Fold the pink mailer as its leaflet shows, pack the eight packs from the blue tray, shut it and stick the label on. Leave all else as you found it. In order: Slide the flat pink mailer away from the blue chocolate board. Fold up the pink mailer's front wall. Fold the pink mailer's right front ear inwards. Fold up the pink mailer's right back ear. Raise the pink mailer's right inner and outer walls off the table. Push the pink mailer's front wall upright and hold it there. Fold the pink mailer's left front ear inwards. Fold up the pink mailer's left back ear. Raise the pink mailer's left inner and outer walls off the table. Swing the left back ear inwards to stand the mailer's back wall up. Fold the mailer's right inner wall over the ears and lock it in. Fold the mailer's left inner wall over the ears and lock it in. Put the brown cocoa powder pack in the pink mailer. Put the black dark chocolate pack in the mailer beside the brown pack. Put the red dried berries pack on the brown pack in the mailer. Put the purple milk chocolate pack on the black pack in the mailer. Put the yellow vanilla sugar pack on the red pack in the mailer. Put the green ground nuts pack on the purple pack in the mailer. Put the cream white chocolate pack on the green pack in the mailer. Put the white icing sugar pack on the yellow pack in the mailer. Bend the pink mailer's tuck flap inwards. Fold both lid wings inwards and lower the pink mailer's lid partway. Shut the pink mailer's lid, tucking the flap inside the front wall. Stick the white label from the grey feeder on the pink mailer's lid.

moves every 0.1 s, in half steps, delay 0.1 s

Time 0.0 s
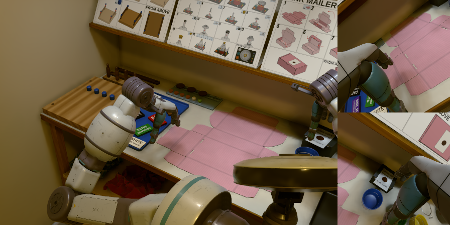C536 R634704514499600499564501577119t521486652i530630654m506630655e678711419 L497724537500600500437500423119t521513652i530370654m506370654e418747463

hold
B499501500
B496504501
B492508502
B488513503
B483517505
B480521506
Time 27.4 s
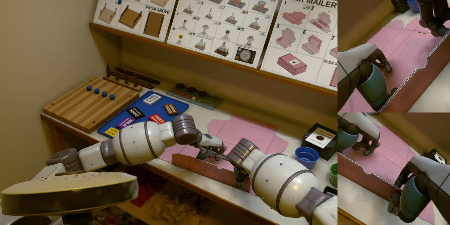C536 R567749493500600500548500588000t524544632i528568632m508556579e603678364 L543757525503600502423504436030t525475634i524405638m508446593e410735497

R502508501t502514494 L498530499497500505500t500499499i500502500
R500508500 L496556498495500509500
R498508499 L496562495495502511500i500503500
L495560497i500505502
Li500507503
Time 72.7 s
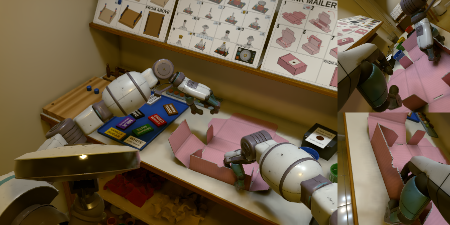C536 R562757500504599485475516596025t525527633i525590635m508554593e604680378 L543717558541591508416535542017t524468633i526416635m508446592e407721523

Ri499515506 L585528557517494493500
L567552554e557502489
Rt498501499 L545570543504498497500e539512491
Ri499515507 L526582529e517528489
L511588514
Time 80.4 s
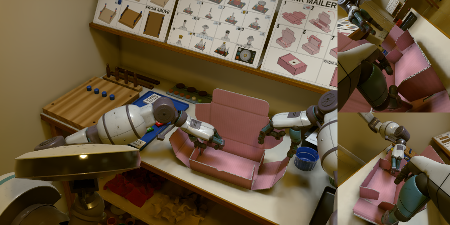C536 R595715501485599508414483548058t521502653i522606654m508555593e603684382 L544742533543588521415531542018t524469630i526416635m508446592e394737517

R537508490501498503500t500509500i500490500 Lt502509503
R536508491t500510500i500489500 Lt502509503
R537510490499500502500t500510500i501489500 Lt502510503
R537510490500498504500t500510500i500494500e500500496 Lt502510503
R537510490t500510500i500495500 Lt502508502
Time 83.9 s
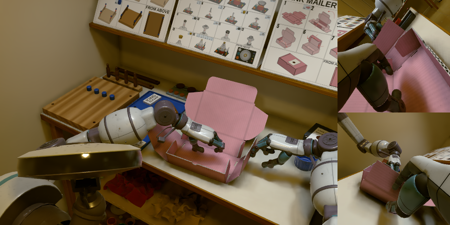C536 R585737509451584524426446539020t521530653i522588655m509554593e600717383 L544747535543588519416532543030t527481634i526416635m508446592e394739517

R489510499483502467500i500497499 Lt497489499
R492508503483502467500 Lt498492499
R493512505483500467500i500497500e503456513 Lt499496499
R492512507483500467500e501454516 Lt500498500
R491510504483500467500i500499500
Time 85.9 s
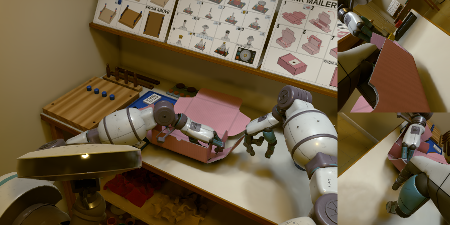C536 R584727509515599492413517546019t521530653i522585655m509554593e599688395 L545746534545587519416534543017t524468633i526416635m508446592e394740516

R485448520508502515500 L500514500
R485472520511502522500 L500514500
R485492521515502528500 L502512501
R482500522518502531500 L502512501
R482504522518502531500 L500512500
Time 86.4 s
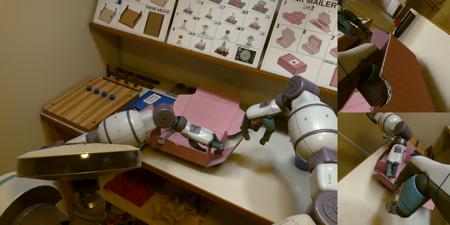C536 R579717515499600500412499548019t521530653i522585655m509554593e598687398 L544749534545587519416534543017t524468633i526416635m508446592e394741516

R482504522518502531500 L500512500
R482504522518504531500e502544492 L500512500
R485506520517504529500e502540492 L500512500
R492504512511502519500
hold
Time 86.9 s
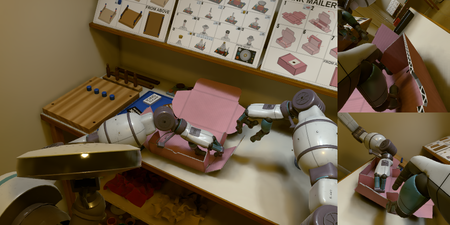C536 R573717521472595516418468547019t521530653i522585655m509554593e598699396 L544753534545587519416534543017t524468633i526416635m508446592e393743515

R497500501
hold
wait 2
R498500499 L499500497
R497496496 L498496495
R497496496
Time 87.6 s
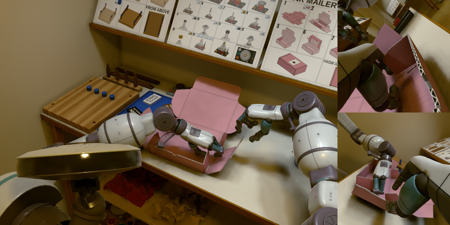C536 R572717522469593517419464547019t521530653i522585655m509554593e598700396 L544753534545587519416534543017t524468633i526416635m508446592e393743515

L499496497
hold
hold
hold
Rt500499501i500502501m500500501
Rt500490502i500513502m499499511
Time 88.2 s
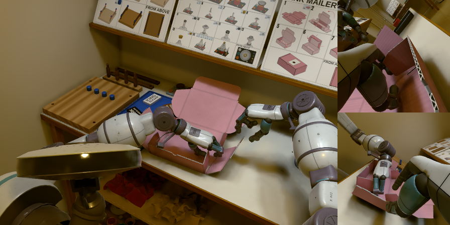C536 R572717521469593517419464547019t521530653i522585655m509554593e598700396 L544752533545587519416534543017t524468633i526416635m508446592e393743515

Rt500475502i502527502m498515539
Rt501468500i505536499m497551556
Rt501468497i505526498m498566546
Rt501479496i505516496m499551519
Ri503507498m500526502
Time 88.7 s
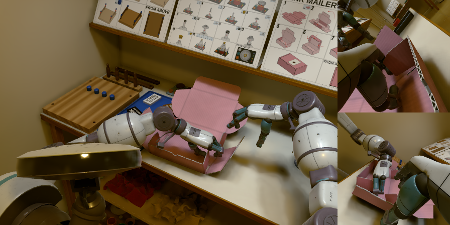C536 R572717521469593517419464547104t522493654i527624655m505609655e598700396 L544752533545587519416534543017t524468633i526416635m508446592e393743515

Rt500496499m500515499
hold
hold
hold
R498502499t500501500i500496501m500499500
R497504501t500504501i500493501m500495500
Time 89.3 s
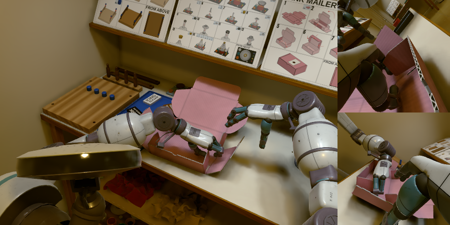C536 R572717521469593517419464547119t522486652i530630653m505630654e598700396 L544752533545587519416534543017t524468633i526416635m508446592e393743515

R497506501t500507501i500491501m500492500
R498508504501500498500t500509501i500490500m500490500
R499508502t500510500i500490500m500489500
R497506501498500499500t500510500i500490500m500489500
R497506501498500499500t499511500i500490500m500489500
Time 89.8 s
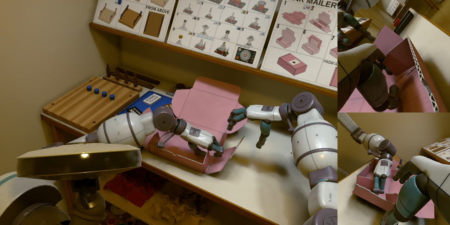C536 R571718522469594518419465547103t522495653i529617655m505620654e598701396 L544752533545587519416534543017t524468633i526416635m508446592e393743515

R498506504t500511500i500490500m500490500
R498506504t500511500i500490500m500490500
R499506502501500498500t500511500i500489500m500489500
R497506501t500511500i500489500m500489500
R497506501t500510500i500489500m500489500
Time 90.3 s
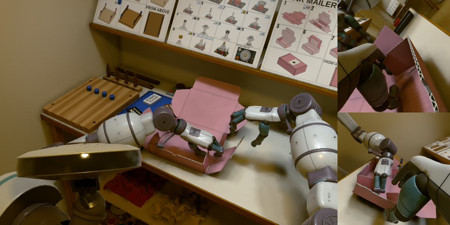C536 R571720522470594517419466547066t521514653i529599655m506601654e598702396 L544752533545587519416534543017t524468633i526416635m508446592e393743515

R498506504498500499500t500509500i500489500m500489500
R498506504t500509500i500489500m500489500
R496506503t500509500i500494500m500490500
R497506501501500498500t500510500i500496500m500495500
R497506501t500501500i500497500m500499500 L500500500
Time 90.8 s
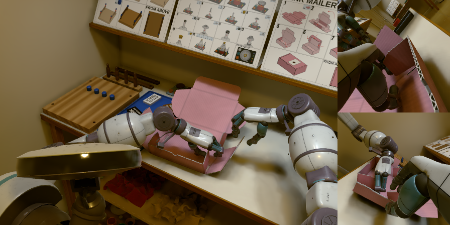C536 R570722523471594516418467547034t521528653i529582655m506584654e598702397 L544752533545587519416534543017t524468633i526416635m508446592e393743515

R497508501t501507498i500493498m500497499
R496514503t500501500i501500500m500499500
R495516504t500501500i501500500
R495518504t500506499i500498499m500499499
R495518502t500501500i500502500m500500501e501502498
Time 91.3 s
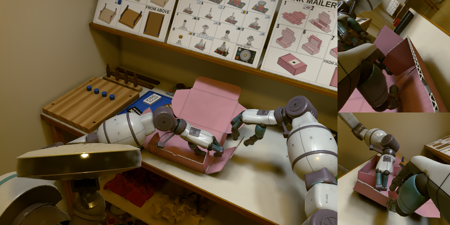C536 R569725523471594517418467547025t522534653i530579654m506581654e597704397 L544752533545587519416534543017t524468633i526416635m508446592e393743515

R495518502t500502500i499500500m500499500
R495516502t499497501i500503501m500501501 L500500500
R494518504
R495518504
R495518504i500501500
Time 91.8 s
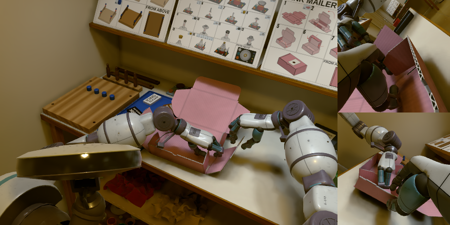C536 R568729524471594517418467547023t522536653i530579654m506580654e597705397 L544752533545587519416534543017t524468633i526416635m508446592e393743515

R495516502
hold
hold
R500500500
hold
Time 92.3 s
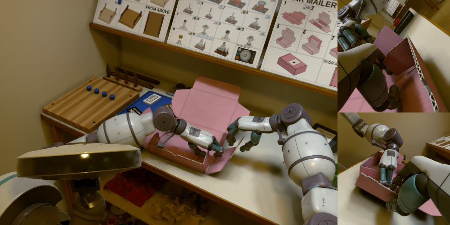C536 R567733524472594517418467547025t521535653i530580654m506581655e597707397 L544752533545587519416534543017t524468633i526416635m508446592e393743515

Rt500502500i500499500m500498500
Rt500505500i500496500m500494500
hold
Rt500504500i500495500m500494500
Rt500504500i500495500m500494500
Rt500504500i500495500m500494500
Rt500504500i500495500m500494500
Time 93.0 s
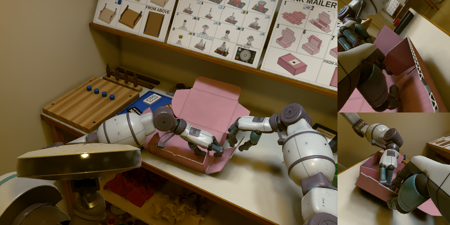C536 R567733525472594517418467547012t521541653i530575655m506573655e597707397 L544752533545587519416534543017t524468633i526416635m508446592e393743515

Rt500504500i500495500m500494500
Rt500504500i500495500
Rt500505500i500495500
Rt500503499i500498499m500498499
Rt501509497i500496498m501496498
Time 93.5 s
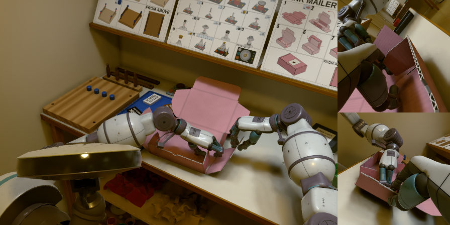C536 R567733524472594517418467547001t522545654i530568655m505566655e597707397 L544752533545587519416534543017t524468633i526416635m508446592e393743515

Rt501514494i500493496m501493496
Rt501515494i500492496
R503500499t501515495i499491497m500492497
R514500491m500493497 L500494500
R527500482 L500492500
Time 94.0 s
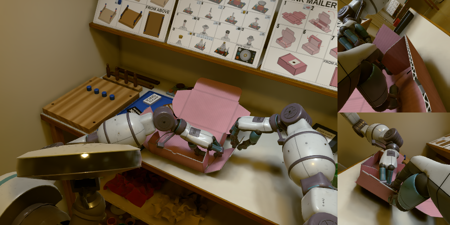C536 R567733525471594517418467547000t522547652i530566653m506565655e597707397 L544752533545587519416534543017t524468633i526416635m508446592e393743515

R533500479i500492497 L501494498495490504500
R535500480e508492484 L502500496491480509500
R533500479 L502500496490476511500
R533500479 L500502496490476511500
R533500479 L499502497488476510500
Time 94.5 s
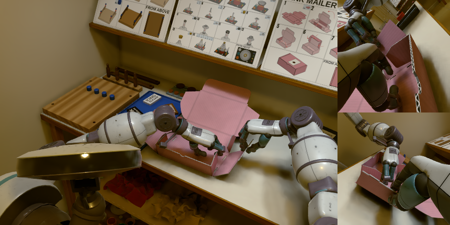C536 R575733519471594517418467547000t521547653i529565654m505565655e599707393 L544752533538591519410531531017t524468633i526416635m508446592e394741516

R533500479 L502502496488476510500
R533500479 L502502496490476511500
R533500479 L499504497490476511500
R533498479e507490486 L499504497489476512500e515488506
R533500479 L501502498489476512500
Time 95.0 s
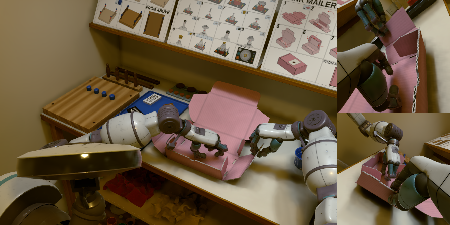C536 R584733514471594517418467547000t522547653i529565654m505565655e600707389 L544753532525595516403524506017t524468633i526416635m508446592e397740516

R533498479 L501500498490476511500
R533502479 L502504496490476511500
R533500479 L502504496490476511500
R533500479 L501504498490476511500
R533500479 L499504497490476511500
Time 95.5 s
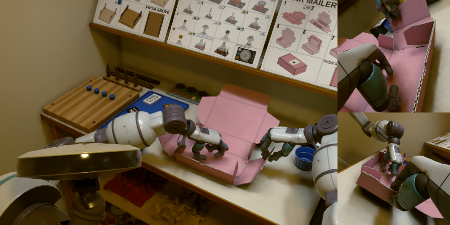C536 R592733508471594517418467547000t521547653i529565654m505565655e602706385 L543753531513599510402515484017t524468633i526416635m508446592e402738517

R532500478e505492489 L499502497489476512500
R533500479e505490489 L501504498489476512500
R532500481 L501504498490478511500
R520500488 L501508498495486506500
L500510500
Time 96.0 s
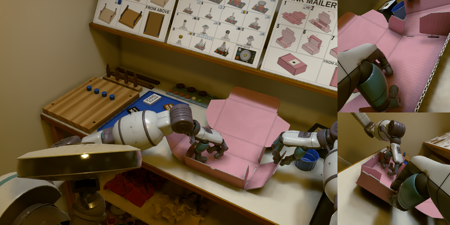C536 R602733502471594517418467547000t521547653i529565654m505565655e603705382 L543755530501600500408501460017t524468633i526416635m508446592e409737518

R500500500498500499500 L500514500
L499514502
L500510500
R500500500
Li499499501
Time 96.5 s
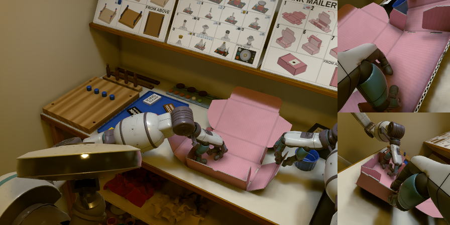C536 R603733502472594517418467547000t521547653i529565654m505565655e603705382 L543758530500600500409500458017t524468633i526416634m508446592e409738517

hold
Rt501512496i500495498m501495497
Rt500504499i500498499m500498499 L499498502
R500498500t500499500i500501500m500501500 L499494502499502502500i499499502
L504494502500512500500e500488504
R501494498t500499500i500501500m500501500 L506498501500524500500i500501500
R506478492500502500500i500501500m500501500 L507500504500530500500i500501499
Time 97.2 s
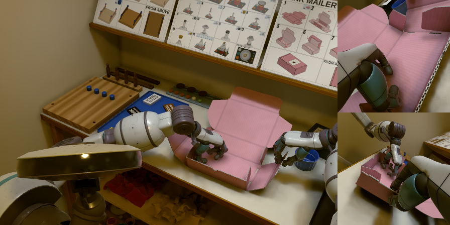C536 R603732502472594517418467547001t521545653i530567654m505566655e603705382 L543757530500600500408500462017t524468633i525415636m508446592e409737517

R509460487500504500500t500497500i500503500m500503500 L508500502498532499500
R506452485498506499500t500493500i500507500m500508500 L508498502498530499500
R496458487496508498500t500490500i500510500m500512499 L508498502500530500500
R480468490494514495500t500489500i500512500m500513499e510476467 L508500502500530500500
R465478493490520493500i500510501m500510500 L508500502500528500500
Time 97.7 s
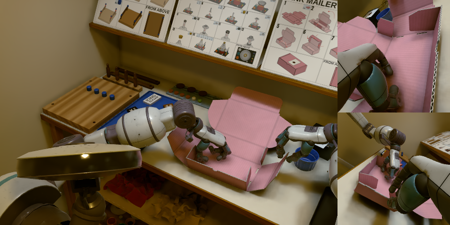C536 R604723499473595517420469551015t521538653i530574654m505574655e604702378 L545757531500600500401500489017t524468633i525416635m509446592e411735518

R450484497487524491500t500497500 L506498501498518499500
R441492501483526489500i500502500m500502500
R436496503484528487500
R436494503484530487500e505466478 L499500502500500500500
R436494503484530487500
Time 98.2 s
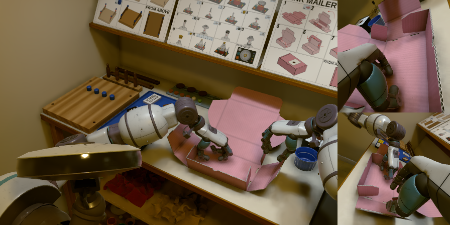C536 R591720498486599508431485571031t521532653i530583654m505584654e606695370 L546756531500600499400500503017t524468633i525416635m509446592e413735518

R436494503486530488500
R435496505485530490500
R437496504483530489500 L500502500
R437496504484528487500e494456521
R437496504484528487500
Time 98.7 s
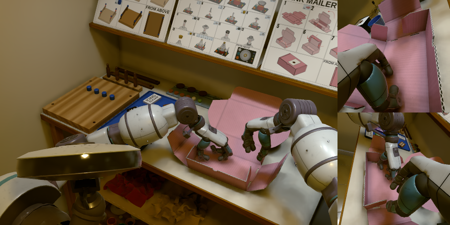C536 R574719498497600494454504589031t521532653i530583654m505584654e606686370 L546756531500600499400500503017t524468633i525416635m509446592e413735518

R435494505484530487500
R441498506484528487500
R462498503490516493500 L500500500
R488500501496506498500
hold
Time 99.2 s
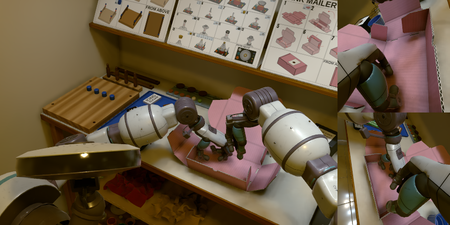C536 R559718499505598480477521595031t521532653i530583654m505584654e603677379 L546757531500600499400500503017t524468633i525416635m509446592e413735518

hold
Ri500501500
Rt500496501i500507502m500495498
Rt500482502i497522503m501480483
Rt500469501i494531501m502472462
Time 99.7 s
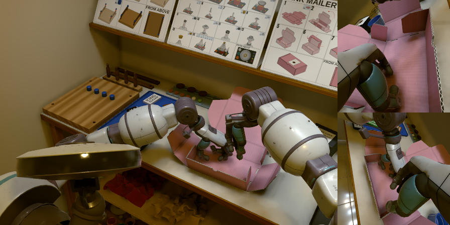C536 R560718499505598480478521595033t521531653i530586655m505583654e603677379 L546756531500600499400500503017t524468633i525416635m509446592e413735518

Rt501465499i493536496m503478448
Rt501476498m502492460
Rt500484497m501500481
Rm500500494
Rm500500497
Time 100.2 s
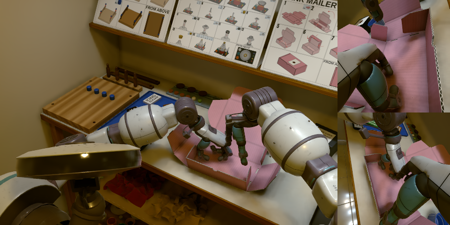C536 R560718498505598480478521595081t522490653i522628653m509555595e603677379 L546756531500600499400500503017t524468633i525416635m509446592e413735518

Rm500500498
hold
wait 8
R495518497500512500500t500507502i499491502
R489536495500524500500t500511502i499487502
R490544493500528500500t500513501i499486501e504504488
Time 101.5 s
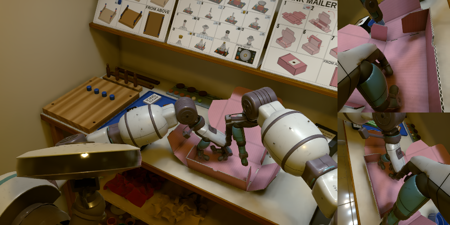C536 R559719498504598480481521596083t521487652i522627653m509555593e603677379 L546756531500600499400500503017t524468633i525416635m509446592e413735518

R490542493500528500500t500511500i500489500
R490540493500528500500t500509499i500490500
R489542495500528500500t500509500i500490497
R489542495500526500500t500509499i501489491
R491544495501524498500t500509495i502490486
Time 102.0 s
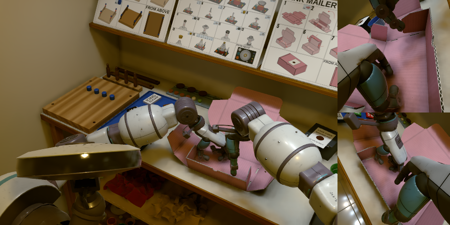C536 R556731496498598479507521597053t522506653i521605654m509555593e604679378 L546756531500600499400500503017t524468633i525416635m509446592e413735518

R494546499501520498500t501510487i503491484e500510504
R496544503500518500500t502511483i501497492e500508504
R499544506500514500500t501505489i501497495
R501546507500512500500t501505492
R505548512t500501500i500499500
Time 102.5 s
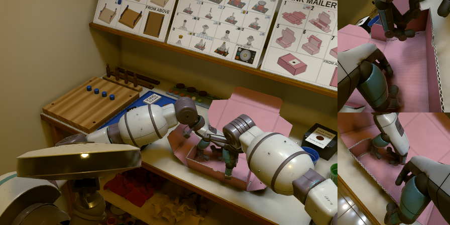C536 R555743496495598480525521595031t524522637i524593636m509555593e604682379 L546756531500600499400500503017t524468633i525416635m509446592e413734518

R510550516t501506498i501496498m500500497
R511548514t500501498i500499500m500499500
R509546509500496500500t500500499i500498500m500500501e499516506 L500496500
R504542505500492500500t500502500i500496500m500500499e501512498 L500470500
R502538501501490498500t500501499i500501500m500500501 L500444500
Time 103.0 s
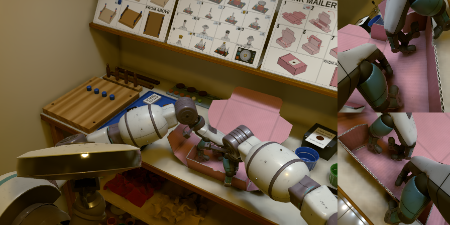C536 R557756500494598479527522594026t524525634i525589635m509554592e604688382 L546756531500600499400500503017t524468633i525416635m509446592e413735518

R505528498500480500500m500500501 L500432500504504497500
R510528498499466502500i499505502 L497444501505510496500
R510526498497460501500i499505504 L498448504505516489500
R510524498496460500500i498507505 L497452505507522486500
R510524498494460499500i498508505e500506504 L495454504510526485500
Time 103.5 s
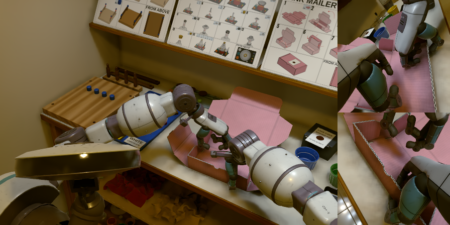C536 R559758501499598482505518598023t524526633i526586632m509554593e604691379 L546740531505600503401505510017t524468633i525416635m509446592e414729520

R510526498493464501500i498509506e500506504 L495454504510526485500e487488507
R506526496493476501500i498509506 L496456503510526485500
Rt499500500i498510507 L497456505510526485500
Rt498500500i498510506 L498478504505516491500
Ri498511506 L502496505
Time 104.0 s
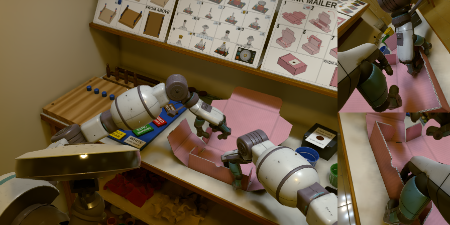C536 R560758501504598483481517597024t526526633i525588633m509554593e604692378 L545727531521597510408516535017t524468633i525416635m509446592e411726521

Rt498500500i498511506
Rt498500500i498512506
hold
Rt498501499i498513506
Rt498501499
Rt497501500 L505506507
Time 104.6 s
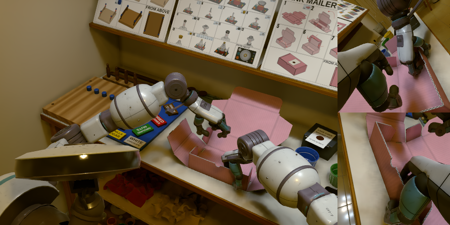C536 R560758501503599483481517597025t525526633i525588634m509554593e605692378 L545726531522597510409517537017t524468633i525416635m509446592e411727521

Ri497514507
L504506506
hold
Rt498501499i497515506
L505506512501502498500
L517508542502504492500
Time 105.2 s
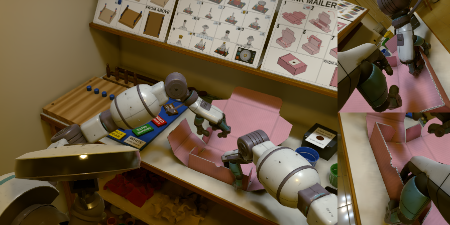C536 R560757500503599484481517597025t524526634i525589635m509554593e605692378 L545726532522597510409517537017t524468633i525416635m509446592e411727521

Ri497516505 L528510573505504487500
L533512584506504483500
Rt499501499 L533512584507506481500
L532512586509506482500e525504495
Ri497516505 L533516584509504482500e530502495
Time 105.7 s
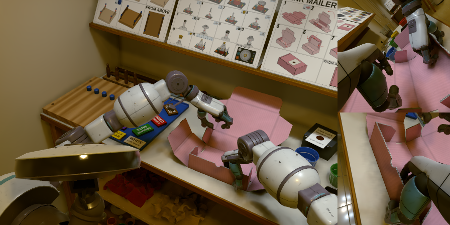C536 R560757500503599484481517597025t524526633i525589635m509554593e605692378 L551727548535593513413526542017t524468633i525416635m509446592e416729520

Ri497517505 L528522573508504484500e528506494
L524534555506504488500
L511548531
L500552504
L489534483
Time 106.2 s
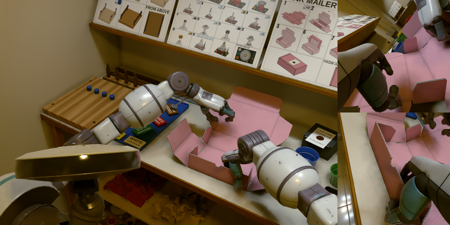C536 R560757500503599484481517597025t524526633i525589635m509554593e605692378 L558732563546587516419534547017t524468633i525416635m509446592e423731518

Ri497518506 L480512469
L476500463
L474500459
L475504458e457512500
L475510460495502502500e462510500
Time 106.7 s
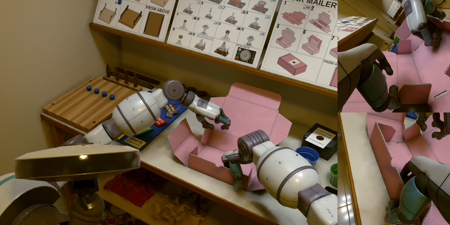C536 R560757500503599484481517597025t524526633i525590635m509554593e605692378 L552736555546587518418534547016t523468633i525416635m509446592e413737517

Rt500501500 L478516464486506506500
Ri497519505 L482520470479508510500
L486520475478508511500
Rt499500500 L489520478480508512500t502500501
L490522479482506509500
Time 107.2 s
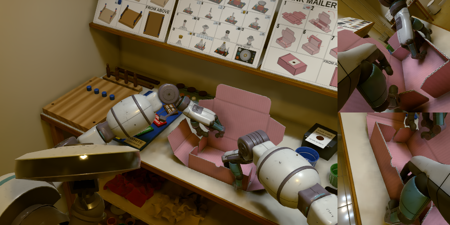C536 R560757500503599483481517597025t524527633i525590635m509554593e605692378 L545738544541591506419534547016t523468633i525416635m509446592e408739517

L490522479486506506500
L493526478490504506500t502502501
L495532479494502504500
Ri497518506 L497532483t502503502
L500532487496500500500
